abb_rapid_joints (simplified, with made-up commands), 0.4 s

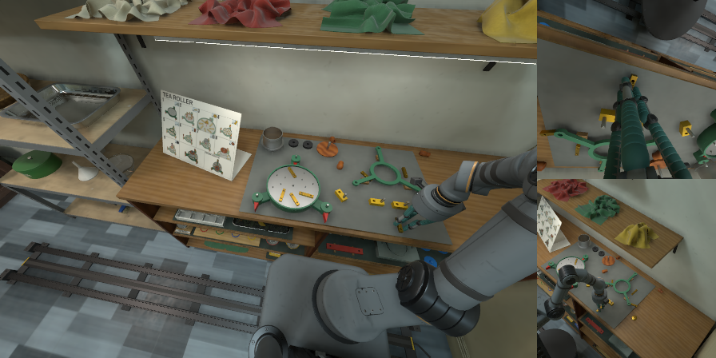R joints 75 -51 18 126 -10 41 84, 364 -268 27, 1 0 -100, -87 49 -1, 20. Torso joints 691. Base. Camera 12 182 675, 58 11 -81, 18 -98 0
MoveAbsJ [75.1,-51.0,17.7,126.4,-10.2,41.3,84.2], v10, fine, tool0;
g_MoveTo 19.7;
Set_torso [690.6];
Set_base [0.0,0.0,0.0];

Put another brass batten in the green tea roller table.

MoveAbsJ [75.0,-51.0,17.0,126.2,-10.5,42.4,84.0], v10, fine, tool0;
g_MoveTo 9.4;
Set_base [0.0,0.1,0.0];
